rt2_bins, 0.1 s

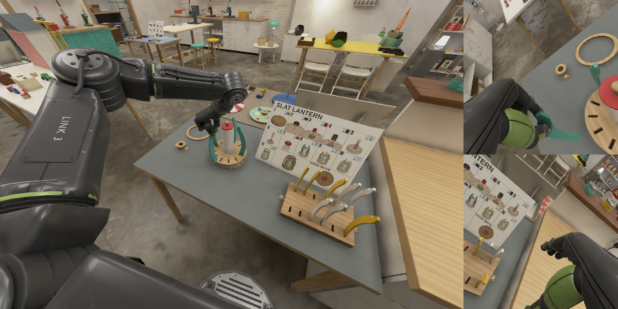R 350 -342 1197, 1 0 -100, 97 -25 1, 96, tips 15 -12 123, 21 106 124, 4 106 125, -13 107 122, -28 104 102. L 533 240 1039, 0 0 -100, -18 -98 0, 0, tips 15 -38 124, 16 -54 126, 6 -45 63, -10 -43 56, -22 -42 51. Base. Head 17 46. Camera 99 23 1409, 67 21 -72, 30 -96 0

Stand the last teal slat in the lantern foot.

0 128 128 128 128 128 128 0 128 128 128 128 128 128 128 128 128 128 128 128 128 128 128 133 126 126 130 128 130 255 128 128 128 128 128 128 128 128 128 128 128 128 128 128 128 128 128 128 128 128
